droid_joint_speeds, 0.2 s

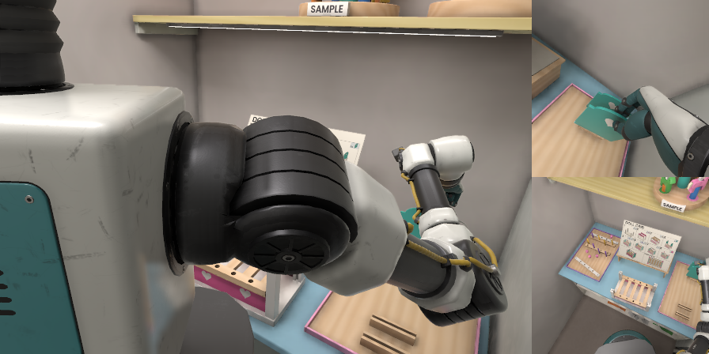R joints 27 49 80 30 -74 26, 509 -596 192, 0 0 -100, 83 -55 0, 1, tips 15 38 124, 24 54 125, 6 54 125, -10 43 56, -22 42 51. Torso joints 351. Base. Camera -216 -161 601, 92 -2 -40, -1 -100 3

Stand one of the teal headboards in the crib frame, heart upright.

[0.03, 0.11, 0.48, 0.35, -0.27, -0.25, 1.00, 0.000, 0.000, 0.000, 0.000, 0.000, 0.000, 0.000, 0.000, 0.000, 0.000, 0.000, 0.000, 0.000, 0.000, 0.000, 0.000, 0.000, 0.000, 0.00]
